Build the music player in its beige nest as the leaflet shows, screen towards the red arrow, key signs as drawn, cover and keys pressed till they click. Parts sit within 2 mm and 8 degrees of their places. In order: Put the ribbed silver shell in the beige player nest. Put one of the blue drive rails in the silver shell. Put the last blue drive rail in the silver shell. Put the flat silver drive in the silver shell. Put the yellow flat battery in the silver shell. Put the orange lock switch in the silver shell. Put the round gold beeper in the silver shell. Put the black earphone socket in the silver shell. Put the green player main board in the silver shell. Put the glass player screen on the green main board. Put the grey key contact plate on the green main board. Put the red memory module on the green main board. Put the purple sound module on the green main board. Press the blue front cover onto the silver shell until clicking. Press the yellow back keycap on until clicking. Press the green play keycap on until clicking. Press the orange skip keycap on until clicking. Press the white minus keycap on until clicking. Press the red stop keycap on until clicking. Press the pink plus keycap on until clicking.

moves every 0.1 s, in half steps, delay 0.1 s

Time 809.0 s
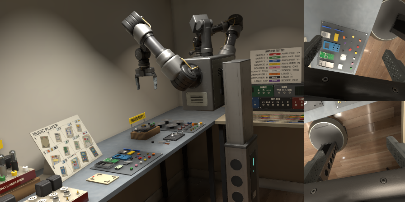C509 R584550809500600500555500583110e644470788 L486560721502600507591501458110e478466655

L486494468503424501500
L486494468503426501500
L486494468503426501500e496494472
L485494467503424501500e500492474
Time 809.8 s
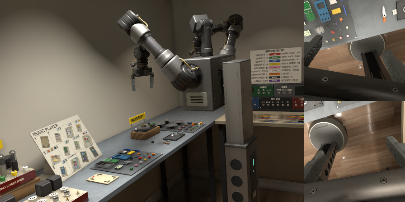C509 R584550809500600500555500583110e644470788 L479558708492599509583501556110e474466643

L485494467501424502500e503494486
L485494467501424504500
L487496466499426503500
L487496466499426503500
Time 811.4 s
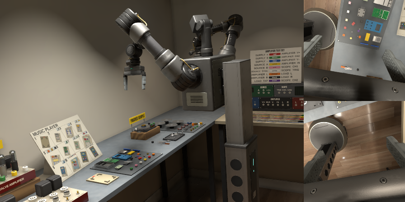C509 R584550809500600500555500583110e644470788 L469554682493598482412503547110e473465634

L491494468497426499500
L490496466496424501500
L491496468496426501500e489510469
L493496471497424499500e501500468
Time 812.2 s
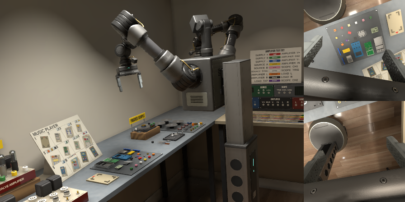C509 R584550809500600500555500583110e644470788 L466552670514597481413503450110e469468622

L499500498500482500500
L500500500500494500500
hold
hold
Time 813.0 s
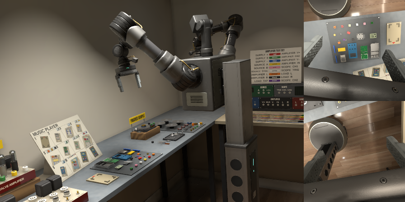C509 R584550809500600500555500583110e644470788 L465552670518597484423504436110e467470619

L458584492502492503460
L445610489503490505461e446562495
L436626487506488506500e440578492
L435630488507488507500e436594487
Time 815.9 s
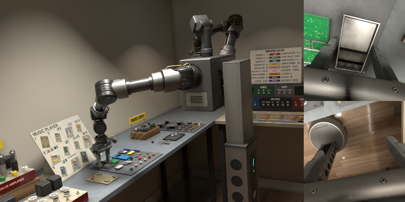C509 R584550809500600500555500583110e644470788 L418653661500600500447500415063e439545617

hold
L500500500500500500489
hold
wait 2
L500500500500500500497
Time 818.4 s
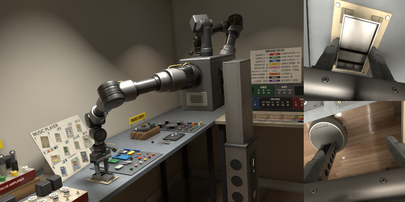C509 R584549809500600500555500583110e644470788 L422652620500600500448500415053e450545580

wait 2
L500502500
L499506498
L499510498
L500510500
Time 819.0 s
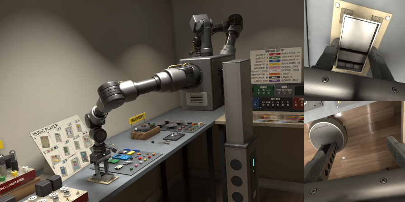C509 R584550809500600500555500583110e644470788 L422652620500600500448500415053e450545580

L499508503
hold
L500502500
hold
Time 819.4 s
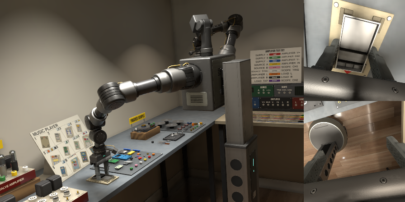C509 R584550809500600500555500583110e644470788 L422654620500600500448500414053e450546581

hold
L500500500500500500506
hold
hold
hold
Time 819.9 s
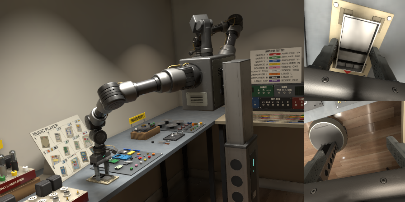C509 R584550809500600500555500583110e644470788 L422654620500600500448500415059e450546581

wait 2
L500490500
L501480502
L503468512
L506464527500500500460
L512466554500500500460
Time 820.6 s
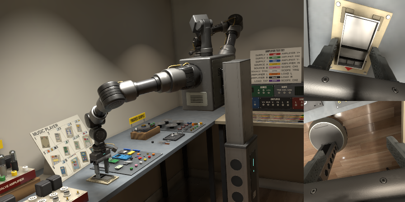C509 R584549809500600500555500583110e644470788 L422651621500600500448500414059e450545580

L516474583500500500460
L522484610499500498461e465496574
L526494622e461500593
L526498627e463504604
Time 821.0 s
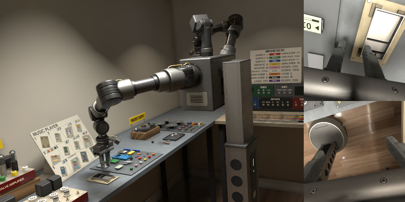C509 R584549809500600500555500583110e644470788 L426646635500600500448500414025e446543588

L528500630500500500500e470510606
L527502628e474510613
L527500628
L527500628
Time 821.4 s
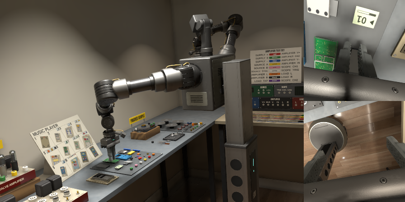C509 R584550809500600500555500583110e644470788 L431645660500600500448500414015e440545609

L528498630
L528500630
L527500628e511506622
L527500628e520504624
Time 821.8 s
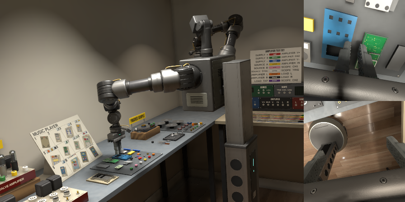C509 R584549809500600500555500583110e644471787 L437645686500600500448500414015e439547633

L526500627e527506621
L525500618e532510610
L521500601e534508595
L516504575e530508571
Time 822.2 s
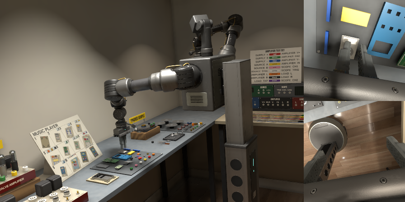C509 R584550809500600500555500583110e644470788 L442646710500600499448500414015e444549657

L512512550e524510554
L505512526e514510524
L502508511
hold
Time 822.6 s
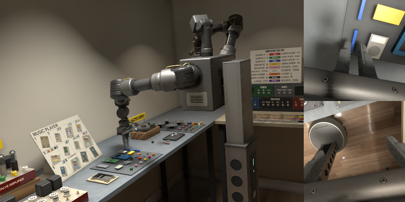C509 R584550809500600500555500583110e644470788 L445647722500600499448500414015e449550668

L500500500500502500500
hold
hold
L499500498
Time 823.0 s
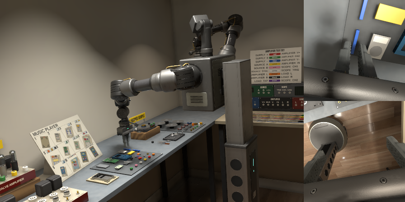C509 R584549809500600500555500583110e644470788 L445648722500600500448500415015e450551669

hold
hold
L499500498
hold
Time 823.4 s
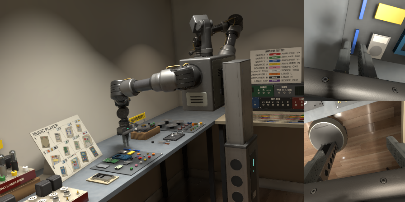C509 R584550809500600500555500583110e644470788 L445648722500600500448500415015e450551668

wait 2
L499510498
L499518498500498500500
L502524499
L500520500
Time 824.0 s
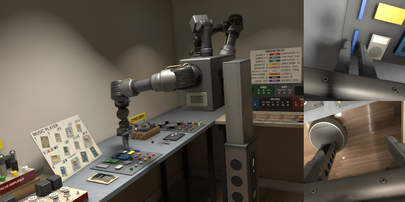C509 R584550809500600500555500583110e644470788 L445649722500600499448500415015e450552668

L500516500
L500510500
hold
hold
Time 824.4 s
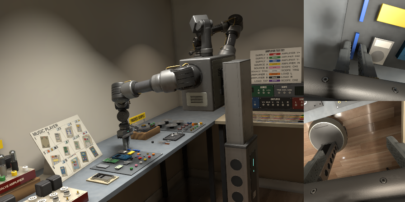C509 R584550809500600500555500583110e644470788 L445653722500600500448500414015e450554669

L499500498501500502492
hold
L500500500500500500500
hold
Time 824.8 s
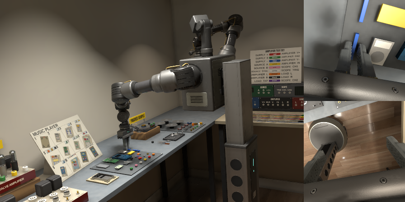C509 R584550809500600500555500583110e644470788 L445653722500600500448500414006e450554669

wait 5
L500500500
hold
hold
L500490500
L501480497
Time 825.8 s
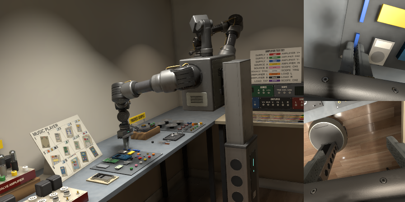C509 R584550809500600500555500583110e644470788 L445653722500600500448500414005e450555669

L498468487
L496464469
L491470439e470472436
L486484406e464478409
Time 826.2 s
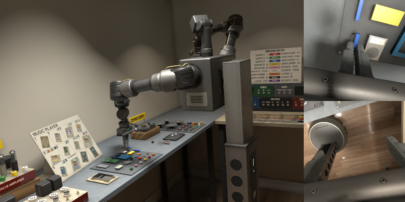C509 R584550809500600500555500583110e644470788 L445647719500600500448500414005e448551665

L483494380e463488386
L480500362e467490371
L480500357
L480500355
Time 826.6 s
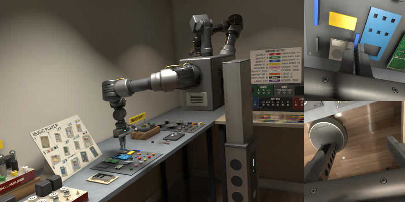C509 R584550809500600500555500583110e644470788 L441645698500600500448500414005e441548645

L480500355
L479500356e505488367
L479500353e514484366
L479500356e524484369
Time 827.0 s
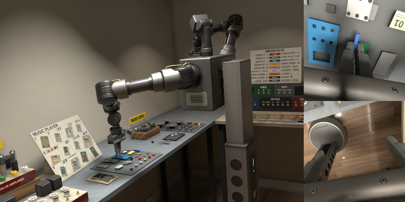C509 R584550809500600500555500583110e644470788 L437645669500600500448500414005e439546617

L482500356
L480500357
L481506371
L484514388
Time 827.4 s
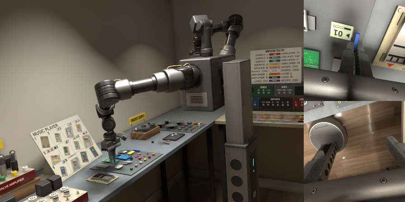C509 R584549809500600500555500583110e644470788 L432645641500600500448500414005e445544591

L488520417
L493522442
L496516469
L498508487
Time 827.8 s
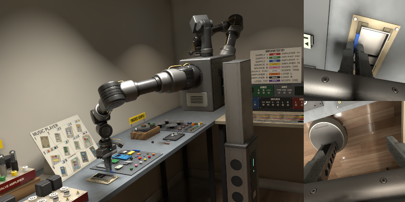C509 R584549809500600500555500583110e644470788 L430649623500600500448500414005e451545578

L499502498
hold
hold
L500504500
L500508500
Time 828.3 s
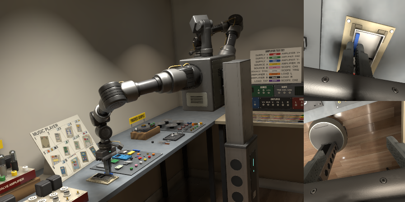C509 R584550809500600500555500583110e644470788 L429650622500600500448500414005e452545577

L500510500
L500508500
L500504500
L500502500e498496504
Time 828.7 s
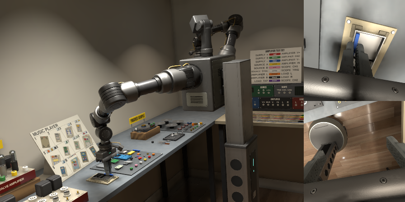C509 R584550809500600500555500583110e644470788 L429652622500600500448500414005e451546578

Le498496504
hold
hold
hold
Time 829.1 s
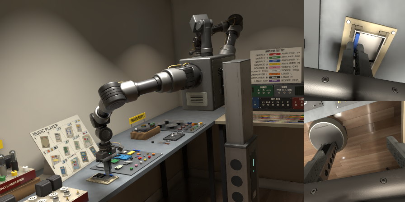C509 R584550809500600500555500583110e644470788 L429652622500600500448500414005e451546578

L500500500500500500505
hold
hold
hold
hold
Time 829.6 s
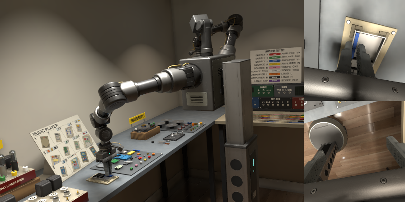C509 R584550809500600500555500583110e644470788 L429652622500600500448500414010e451546578

hold
L500490500
L501480502
L504468514
L512466528500500500505
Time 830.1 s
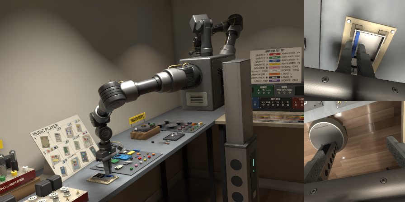C509 R584549809500600500555500583110e644470788 L429650622500600500448500414010e451545578

L519474557
L526490583e470498553
L534498609e458502585
L540500625e456506601
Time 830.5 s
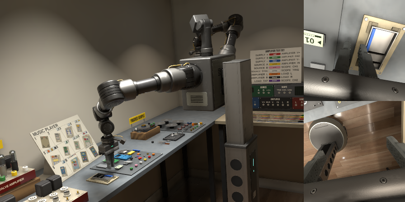C509 R584549809500600500555500583110e644470788 L433645632500600500448500414015e448544583

L544500632e460510613
L544500632e466510619
L546500630e473510626
L544500632e481512628
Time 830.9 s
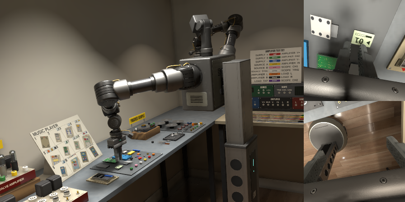C509 R584549809500600500555500583110e644470788 L441645656500600500448500414015e441545605

L544500632e491514631
L544498632e500512630
L544500632e509512633
L542500628e517510628
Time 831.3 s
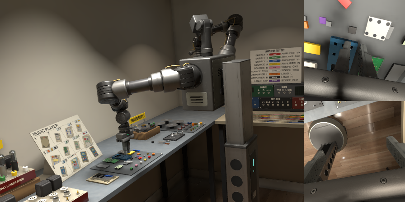C509 R584549809500600500555500583110e644470788 L450645682500600500448500414015e439548631

L540500618e524508619
L535500604e525506596
L525504577e524508576
L516510549
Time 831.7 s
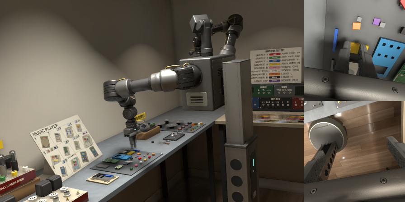C509 R584550809500600500555500583110e644470788 L458646706500600499448500414015e443549654

L508510526
L502508511
hold
L499502498
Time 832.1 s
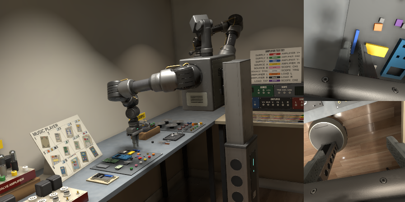C509 R584550809500600500555500583110e644470788 L461647713500600500448500414015e446551661

hold
hold
L500510500
L499520498
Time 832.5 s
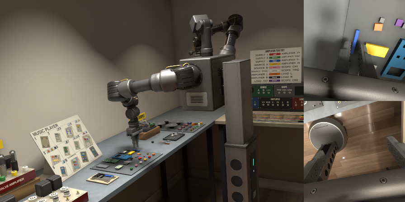C509 R584550809500600500555500583110e644470788 L461648713500600500448500414015e446551661

L499524498
L500520500
L500514500
L502508499
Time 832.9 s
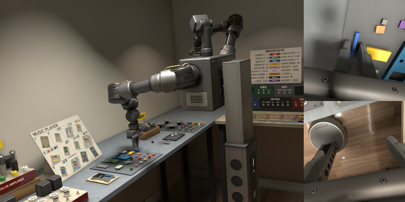C509 R584550809500600500555500583110e644470788 L460652713500600500448500414015e447554661

L500504500
hold
L500500500500500500492
hold
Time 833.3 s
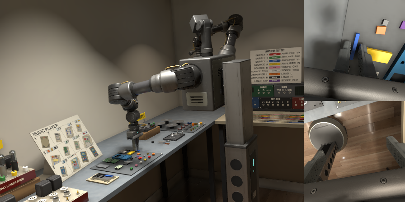C509 R584550809500600500555500583110e644470788 L460653713500600500448500414015e447555661

hold
L500500500500500500497
hold
hold
